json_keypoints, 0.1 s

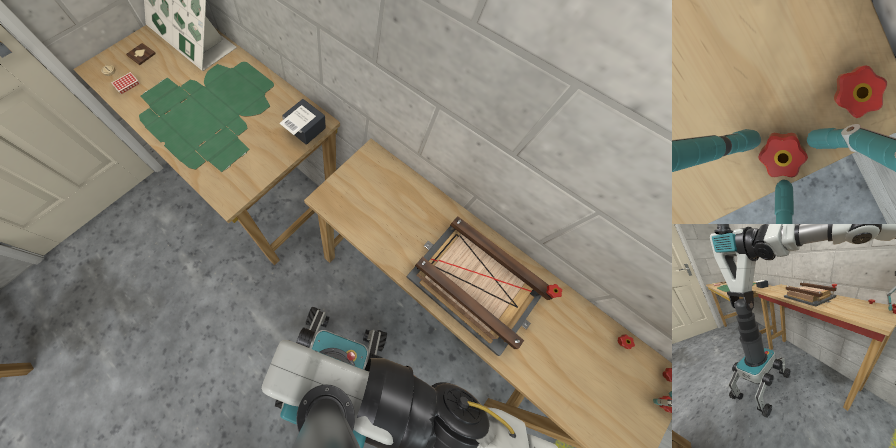R 263 -859 844, 0 0 -100, 14 -99 0, 44, tips 0 -28 199, 24 14 199, -24 14 199. Base. Head 20 69. Camera 103 5 1788, 34 13 -93, 34 -94 -1
{"arm": {"points": [263.7, -859.0, 963.9, 259.1, -827.4, 843.9, 267.8, -890.3, 843.8], "thumb": [0.0, -28.3, 199.1], "index": [24.3, 14.2, 199.3], "middle": [-24.2, 14.2, 199.4]}, "base": [0.0, 0.0, 0.000], "head": [0.342, 1.197]}

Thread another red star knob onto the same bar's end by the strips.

{"arm": {"points": [263.9, -858.7, 963.1, 259.3, -827.6, 843.1, 267.9, -889.7, 843.1], "thumb": [0.0, -27.3, 199.0], "index": [23.4, 13.7, 199.3], "middle": [-23.3, 13.7, 199.3]}, "base": [-0.1, -0.1, 0.000]}
